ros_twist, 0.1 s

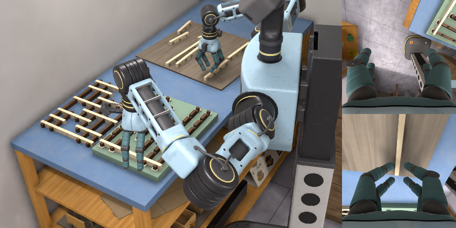R 306 -444 863, 1 1 -100, -95 31 0, 20, tips 18 -18 131, 19 18 131, -19 18 131, -19 -18 131. L 341 329 1086, 0 0 -100, 0 -100 0, 112, tips 19 65 131, 19 -65 131, -19 -65 131, -19 65 131. Base. Camera -12 1232 1911, 23 -77 -60, -97 -24 -6

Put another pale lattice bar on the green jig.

right_twist: {linear: {x: -0.011, y: -0.047, z: -0.024}, angular: {x: 0.00, y: 0.01, z: -0.19}}
right_gripper: {position: 0.020}
right_thumb: {thumb_x: 0.000, thumb_y: 0.000, thumb_z: 0.000}
right_index: {index_x: 0.000, index_y: 0.000, index_z: 0.000}
right_middle: {middle_x: 0.000, middle_y: 0.000, middle_z: 0.000}
right_ring: {ring_x: 0.000, ring_y: 0.000, ring_z: 0.000}
left_twist: {linear: {x: 0.000, y: 0.000, z: 0.000}, angular: {x: 0.00, y: 0.00, z: 0.00}}
left_gripper: {position: 0.112}
left_thumb: {thumb_x: 0.000, thumb_y: 0.000, thumb_z: 0.000}
left_index: {index_x: 0.000, index_y: 0.000, index_z: 0.000}
left_middle: {middle_x: 0.000, middle_y: 0.000, middle_z: 0.000}
left_ring: {ring_x: 0.000, ring_y: 0.000, ring_z: 0.000}
cmd_vel: {linear: {x: 0.000, y: 0.000}, angular: {z: 0.00}}
